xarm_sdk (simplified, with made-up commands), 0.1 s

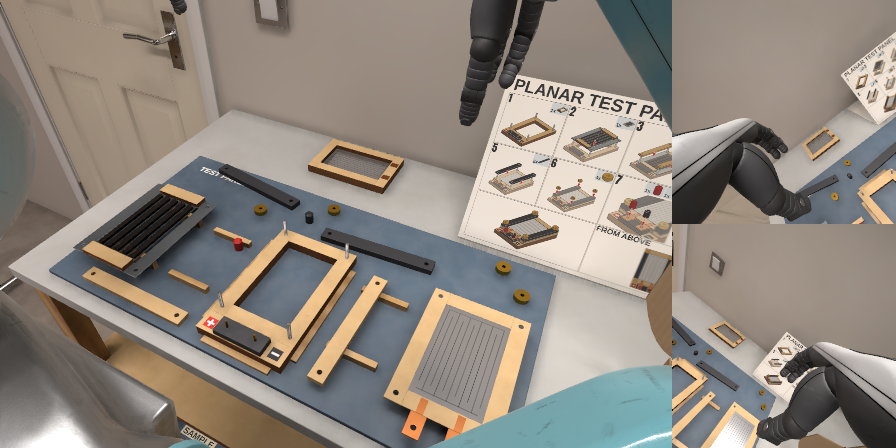R 464 -248 428, 0 9 -100, 100 -2 0, 67, tips 15 7 124, 21 88 126, 4 89 125. L 546 136 434, 1 -11 -99, -100 -2 -1, 67, tips 15 -7 124, 21 -88 126, 4 -89 125. Base. Camera 64 -313 614, 66 35 -67, 47 -88 0
right.set_servo_cartesian([463.8, -247.8, 427.8, -179.9, -5.0, 89.0])
right.set_gripper_position(593)
right.move_thumb(15.2, 6.6, 124.4)
right.move_index(21.1, 87.8, 125.6)
right.move_middle(4.1, 89.3, 125.3)
left.set_servo_cartesian([546.4, 135.7, 434.0, -179.5, -6.2, -89.1])
left.set_gripper_position(589)
left.move_thumb(15.4, -6.9, 124.4)
left.move_index(21.0, -87.9, 125.6)
left.move_middle(4.2, -88.9, 125.3)
base.move(0.0, 0.0, 0.0)

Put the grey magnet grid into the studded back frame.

right.set_servo_cartesian([464.7, -196.1, 390.0, -179.8, -8.9, 89.0])
right.set_gripper_position(590)
right.move_thumb(15.2, 7.6, 124.4)
right.move_index(21.1, 88.3, 124.6)
right.move_middle(4.1, 88.3, 125.3)
left.set_servo_cartesian([534.3, 172.2, 383.2, -180.1, -10.8, -88.5])
left.set_gripper_position(567)
left.move_thumb(15.4, -9.9, 124.3)
left.move_index(21.0, -86.9, 125.6)
left.move_middle(4.2, -87.9, 125.3)
base.move(-0.2, 0.2, 0.0)
